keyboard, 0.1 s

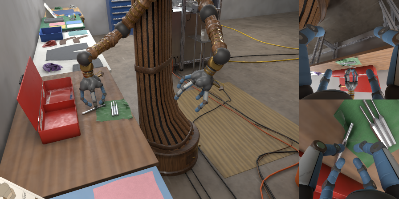R -353 689 1148, 5 100 -1, 28 -2 -96, 39, tips 0 -30 179, 29 0 179, 0 29 179, -29 0 179. L 192 616 1057, -50 86 10, 45 36 -81, 160, tips 0 89 179, 90 0 179, 0 -90 179, -90 0 179. Base. Camera 1599, -2 51 86, 100 3 0

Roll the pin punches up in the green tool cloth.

R> a5 f2 e4 middle 0 1 0 ring 0 0 -1 L> x1
